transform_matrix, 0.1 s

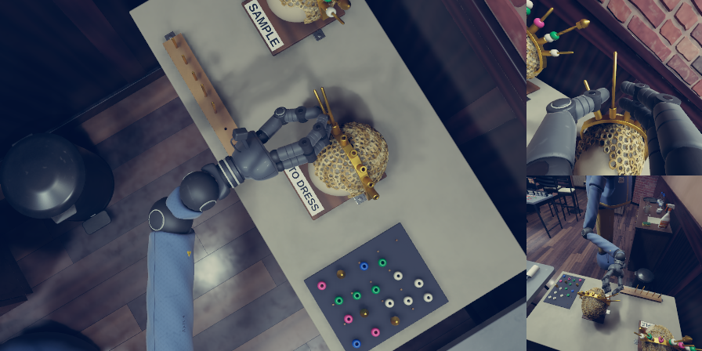R 799 -848 254, 50 -86 1, -72 -41 56, 16, tips 0 -20 177, 15 19 178, -15 19 178. Base. Camera 574 -757 1520, 9 1 -100, -2 -100 -1
matrix: 0.479 -0.720 0.503 0.799 0.288 -0.412 -0.865 -0.848 0.829 0.559 0.010 0.254; gripper: 0.016; thumb: 0.000 -0.020 0.177; index: 0.015 0.019 0.178; middle: -0.015 0.019 0.178
base: 0.000 0.000 0.000

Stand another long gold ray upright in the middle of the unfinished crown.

matrix: 0.445 -0.715 0.540 0.787 0.286 -0.458 -0.842 -0.809 0.849 0.529 0.001 0.243; gripper: 0.017; thumb: 0.000 -0.021 0.176
